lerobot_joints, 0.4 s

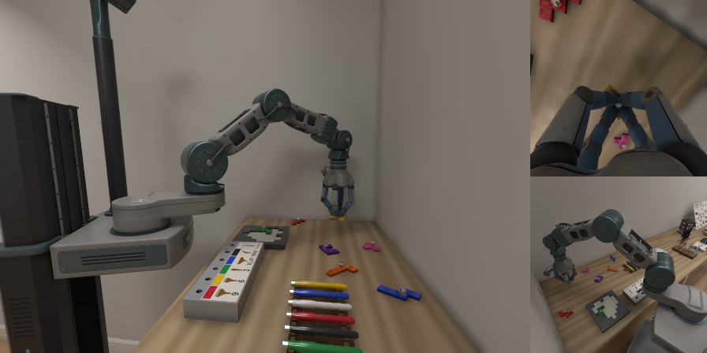R joints -9 -9 46 72 0 61 54, 684 176 78, 0 0 -100, 81 -58 0, 9, tips 0 -15 157, 14 0 157, 0 13 157, -13 0 157. Torso joints 579. Base. Camera 291 -711 340, 14 98 -13, 99 -14 -3
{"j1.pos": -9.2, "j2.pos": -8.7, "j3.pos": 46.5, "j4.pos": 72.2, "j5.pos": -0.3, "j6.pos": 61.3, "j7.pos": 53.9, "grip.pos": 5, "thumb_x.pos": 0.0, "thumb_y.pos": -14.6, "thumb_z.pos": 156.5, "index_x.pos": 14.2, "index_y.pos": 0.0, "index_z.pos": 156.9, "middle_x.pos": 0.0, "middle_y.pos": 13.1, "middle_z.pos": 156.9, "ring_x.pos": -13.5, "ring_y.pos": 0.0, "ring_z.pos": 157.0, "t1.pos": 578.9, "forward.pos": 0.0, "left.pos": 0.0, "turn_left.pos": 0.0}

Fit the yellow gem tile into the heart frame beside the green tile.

{"j1.pos": -11.6, "j2.pos": -8.2, "j3.pos": 27.6, "j4.pos": 103.0, "j5.pos": -0.1, "j6.pos": 49.4, "j7.pos": 80.8, "grip.pos": 0, "thumb_x.pos": 0.0, "thumb_y.pos": -6.4, "thumb_z.pos": 152.4, "index_x.pos": 0.0, "index_y.pos": 0.0, "index_z.pos": 149.5, "middle_x.pos": 0.0, "middle_y.pos": -0.9, "middle_z.pos": 148.9, "ring_x.pos": 0.6, "ring_y.pos": 0.0, "ring_z.pos": 148.9, "t1.pos": 578.9, "forward.pos": 0.1, "left.pos": 0.0, "turn_left.pos": 0.0}
